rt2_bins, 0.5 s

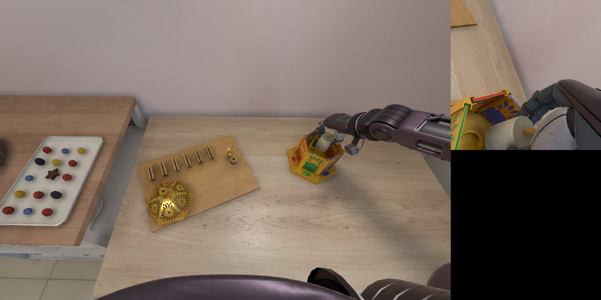R 492 -321 149, 10 -15 -98, 87 49 1, 30, tips 13 17 105, 20 60 105, 5 60 105, -9 36 47, -18 35 42. Base. Head 0 56. Camera 122 -3 631, 56 0 -83, 0 -100 0

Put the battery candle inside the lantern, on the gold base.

0 128 128 78 128 128 128 205 128 128 128 128 128 128 128 128 128 128 128 128 128 128 128 128 128 128 128 128
